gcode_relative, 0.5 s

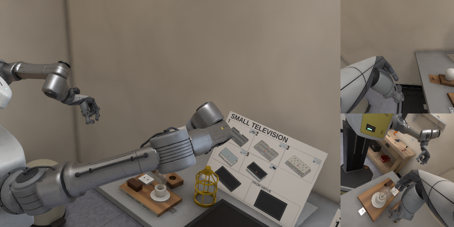R 608 -226 183, -1 1 -100, -40 92 2, 63, tips 12 11 134, 25 90 135, 6 91 136, -11 44 71. L 544 184 188, 19 -42 -89, -89 -45 3, 5, tips 17 -35 122, 19 -66 124, 7 -47 80, -11 -43 71. Camera -245 -1097 1010, 61 64 -46, 74 -67 4

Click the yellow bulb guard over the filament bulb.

T1 G91 G1 X57.2 Y-48.5 Z15.3 A-0.5 B-0.1 C-20.3 S62.7
T2 G91 G1 X0.1 Y-0.3 Z0.0 A0.0 B0.0 C0.0 S4.3
